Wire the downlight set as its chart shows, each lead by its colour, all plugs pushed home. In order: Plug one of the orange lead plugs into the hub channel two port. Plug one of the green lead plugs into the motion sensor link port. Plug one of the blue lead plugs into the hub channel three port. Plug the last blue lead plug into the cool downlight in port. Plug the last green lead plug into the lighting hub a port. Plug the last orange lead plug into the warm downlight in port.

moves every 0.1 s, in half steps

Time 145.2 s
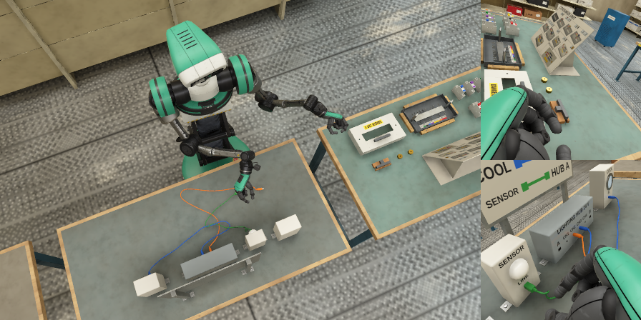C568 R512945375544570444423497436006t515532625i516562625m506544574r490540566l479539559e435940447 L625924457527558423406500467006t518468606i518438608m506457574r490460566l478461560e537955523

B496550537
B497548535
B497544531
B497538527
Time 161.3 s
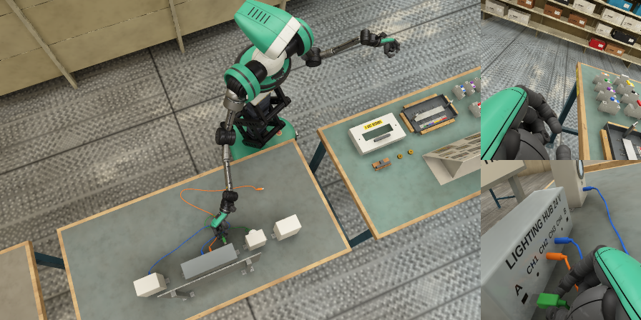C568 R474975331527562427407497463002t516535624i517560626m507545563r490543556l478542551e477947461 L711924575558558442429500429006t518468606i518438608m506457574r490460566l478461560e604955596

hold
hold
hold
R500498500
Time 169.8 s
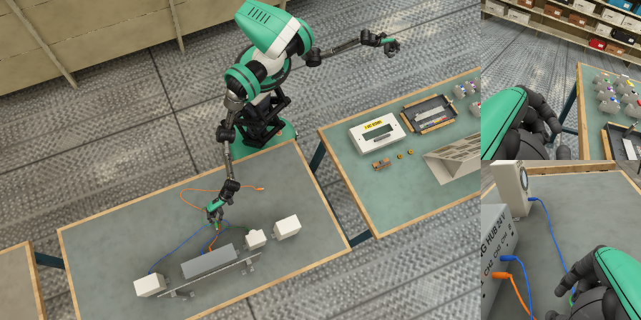C568 R464963350509577436401500487008t515530624i515563625m506543575r490540566l478539560e475950466 L711924575558558442429500429006t518468606i518438608m506457574r490460566l478461560e604955596

R473536548500472500500e451522573
R464544564500464500500i500504500e438522593
R465540562500464500500e443512589
R478526541500478500500
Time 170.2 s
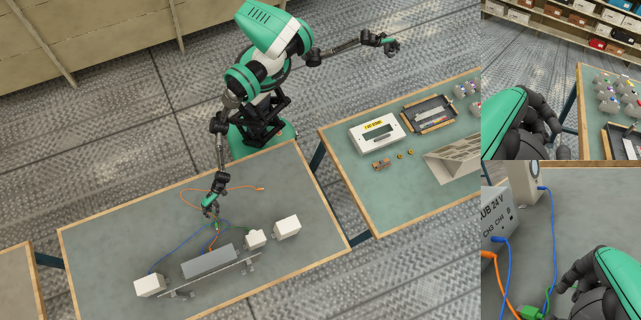C568 R459972361522577440406500465015t515525624i515568625m506543575r490540566l478539560e465954482 L711924575558558442429500429006t518468606i518438608m506457574r490460566l478461560e604955596

R492508515
hold
R501500497500500500500
hold
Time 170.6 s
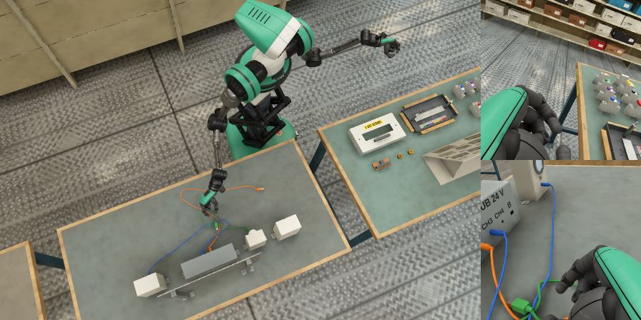C568 R458973363524577441408500462015t515525624i515568625m506543575r490540566l478539560e463954485 L711924575558558442429500429006t518468606i518438608m506457574r490460566l478461560e604955596

R499500498502500499500
R505506488509506495500
R514510475519514492500
R518512466524518490500
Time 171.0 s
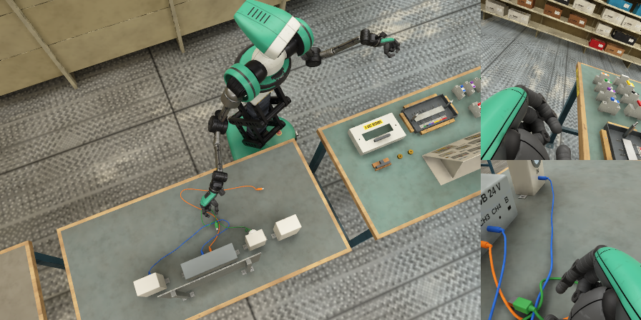C568 R459974361524579444406505466015t515525624i515568625m506543575r490540566l478539560e465953480 L711924575558557442429500429006t518468606i518438608m506457574r490460566l478461560e604955596

R515512465524518490500
R514514466524518490500
R513512468525516491500
R511516474515510494500
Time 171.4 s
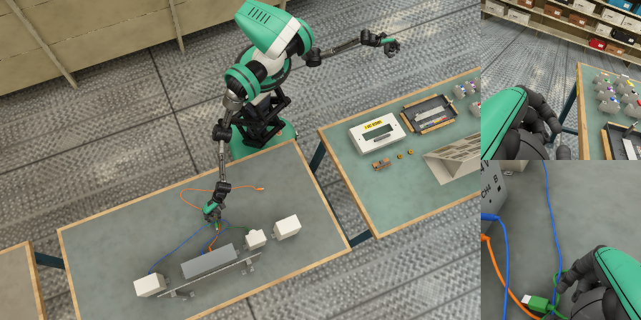C568 R462977354524586456403517480015t515525624i515568625m506543575r490540566l478539560e472948465 L711924575558558442429500429006t518468606i518438608m506457574r490460566l478461560e604955596

R506520481
R503516489
R500504496500500500500
R500500500
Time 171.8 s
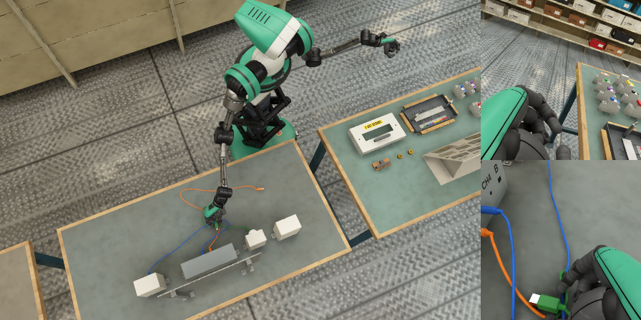C568 R463980351524587457403518482015t515525624i515568625m506543575r490540566l478539560e473946462 L711924575558558442429500429006t518468606i518438608m506457574r490460566l478461560e604955596

hold
hold
hold
R500504500502502504500
R500508500504502507500t500503500i499499500
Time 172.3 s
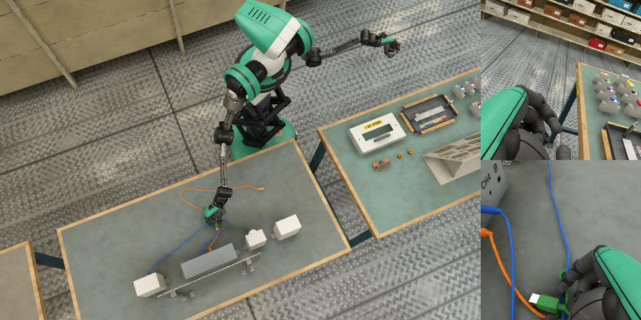C568 R463981351523588458403517483015t515525624i515568625m506543575r490540566l478539560e474946462 L711924575558558442429500429006t518468606i518438608m506457574r490460566l478461560e604955596

Rt500505500i499497500
R500502500i500497500
Rt500504500i500496500
Rt500504500i500496500
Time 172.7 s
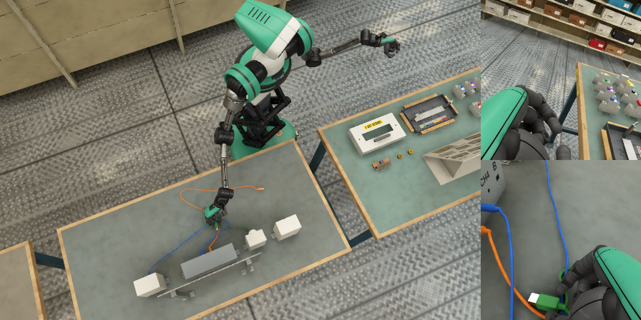C568 R463981351521589459403515483009t515530624i515566625m506543574r490540566l478539560e474946461 L711924575558558442429500429006t518468606i518438608m506457574r490460566l478461560e604955596

Rt500504500i500496500
Rt500504500i500496500
Rt500504500i501495500
Rt500499500i501495500
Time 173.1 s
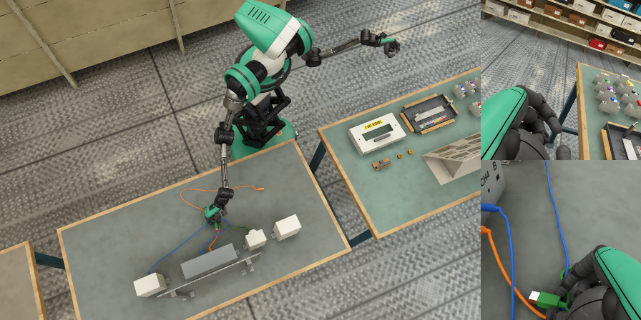C568 R463981351521589459403515483003t515534625i515562626m506543574r490540566l478539560e474946461 L711924575558558442429500429006t518468606i518438608m506457574r490460566l478461560e604955596

Rt500504499i500496499
Rt501510497i501491497m500500498r500501498l501500498
Rt501515496i502488496m500500497r500500497
Rm500500497r500500497l501500497
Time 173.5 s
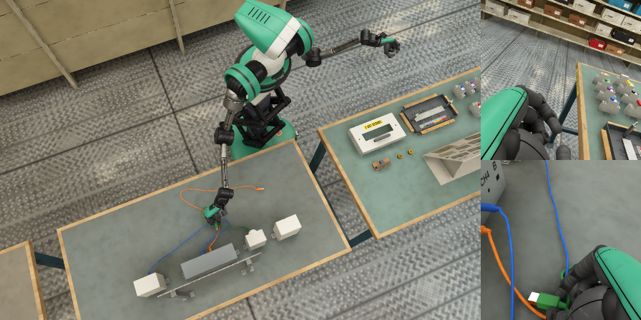C568 R463982351521589459403515483002t515534624i516560625m506543573r490540564l479539558e474946461 L711924575558558442429500429006t518468606i518438608m506457574r490460566l478461560e604955596

Rt501513496m500500497r500500497
Rm500500497r500500497l501500497
Rm500500497r500500497
hold
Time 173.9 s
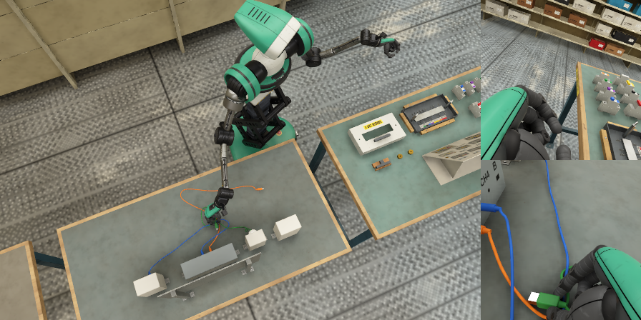C568 R463982351521589459403515483001t515535624i516560626m506544569r491540560l480539555e474946461 L711924575558558442429500429006t518468606i518438608m506457574r490460566l478461560e604955596

Rm500500497r500500497l500500498
R500490500
R500480500m500500497l500501498
R499468498m500500497r499501499
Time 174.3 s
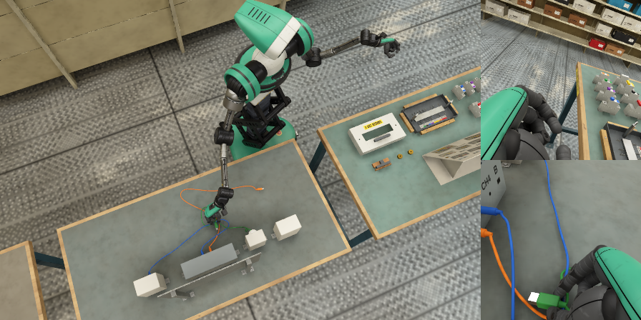C568 R463979351521589459403515483002t515535624i516560626m506544566r491540558l479540552e474946461 L711924575558558442429500429006t518468606i518438608m506457574r490460566l478461560e604955596

R499462498
R500456500m500501498r500501499l500501499e491490491
R500458500e491490491
R500474500e495492494
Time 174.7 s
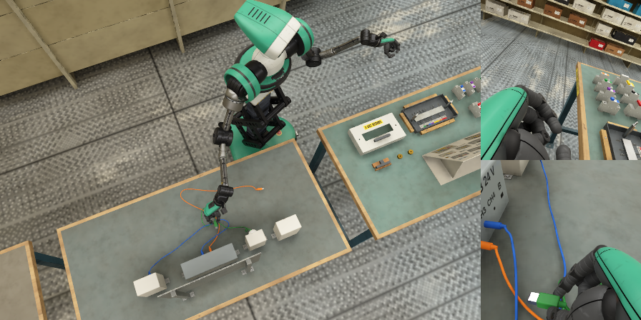C568 R463971351521589459403515483002t515535624i516560626m506545563r490541557l479541551e472944460 L711924575558558442429500429006t518468606i518438608m506457574r490460566l478461560e604955596

Rr499501499l500501499
hold
hold
R506486495490496507500r500502500
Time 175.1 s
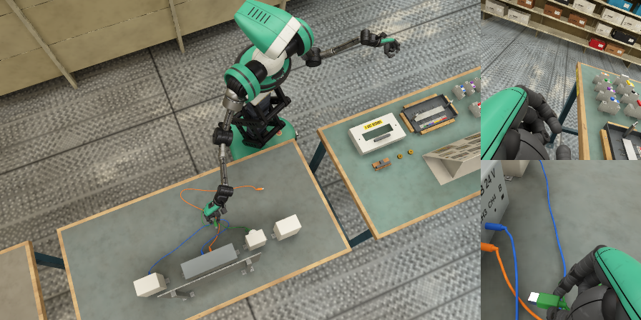C568 R463970351521588458403515483002t515535624i516560626m506545563r490542556l478542551e472944459 L711924575558558442429500429006t518468606i518438608m506457574r490460566l478461560e604955596

R513474491481490515500
R517482489478486518500
R514500488475486518500
R514524488474488516500
